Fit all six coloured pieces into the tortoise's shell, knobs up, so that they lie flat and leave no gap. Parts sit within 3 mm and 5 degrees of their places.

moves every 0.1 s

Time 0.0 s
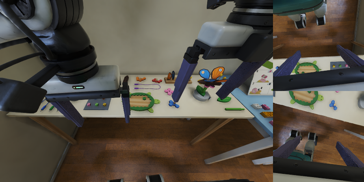C544 R546550295500600500600500508128e615495268 L477565285500600500400500492128e403516285

hold
B504500498
B514500493
B527500487
B539499481
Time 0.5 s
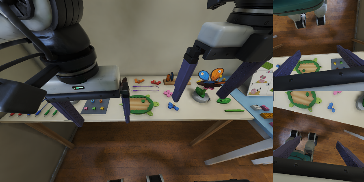C544 R546550295500600500600500508128e615495267 L477565285500600500400500492128e403516282

B549499477
B556499473
B560498471
B560498471
L501500500 B558499472
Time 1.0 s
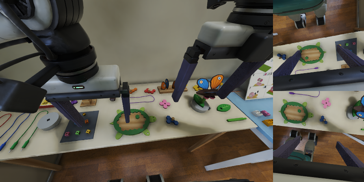C544 R546550295500600500600500508128e614495266 L477565285500600500400500492128e403515280

B552499474
B543499479
B532499484
B519500490
B507500496
